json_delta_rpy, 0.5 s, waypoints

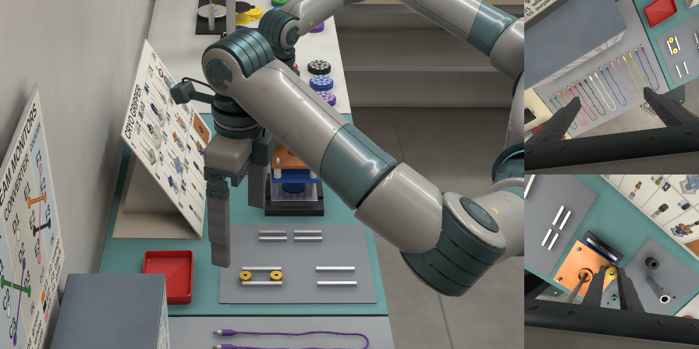R 619 -103 926, 0 0 -100, 74 -67 0, 24. L 451 560 1212, 0 0 -100, 0 -100 0, 128. Base. Camera 105 1450 1979, 27 -77 -58, -94 -34 1

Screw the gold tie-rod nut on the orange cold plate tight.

{"right": {"position": {"x": 0.3, "y": -0.1, "z": 0.3}, "rotation": {"roll": -0.2, "pitch": -0.6, "yaw": -73.1}, "grip": 0.09}, "left": {"position": {"x": 0.1, "y": 0.0, "z": 0.0}}, "base": {"forward": 0.0, "left": -0.1, "turn_left": 0.0}}
